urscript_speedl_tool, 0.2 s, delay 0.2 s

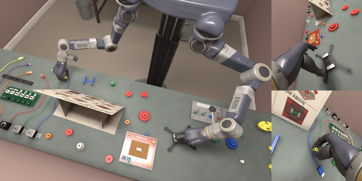R -471 902 574, 0 100 0, -48 0 -88, 9, tips 15 34 124, 24 56 125, 6 59 125, -10 40 63, -21 39 57. L 305 807 154, 0 100 0, 100 0 7, 96, tips 15 11 124, 24 -103 125, 6 -105 125, -10 -40 66, -22 -39 59. Base. Camera 921, 3 88 47, 100 -3 0

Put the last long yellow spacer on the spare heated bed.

speedl(in_tool([0.002, -0.002, -0.213, 0.00, 0.00, 0.00]), a=5) # right
rq_move(255) # right
set_thumb([0.000, 0.000, 0.000]) # right
set_index([0.000, 0.000, 0.000]) # right
set_middle([0.000, 0.000, 0.000]) # right
set_ring([0.000, 0.000, -0.009]) # right
set_little([0.000, 0.005, -0.004]) # right
speedl(in_tool([0.000, 0.000, 0.000, 0.00, 0.00, 0.00]), a=5) # left
rq_move(0) # left
set_thumb([0.000, 0.000, 0.000]) # left
set_index([0.000, 0.000, 0.000]) # left
set_middle([0.000, 0.000, 0.000]) # left
set_ring([0.000, 0.000, 0.000]) # left
set_little([0.000, 0.000, 0.000]) # left
set_base([0.000, 0.000, 0.00])
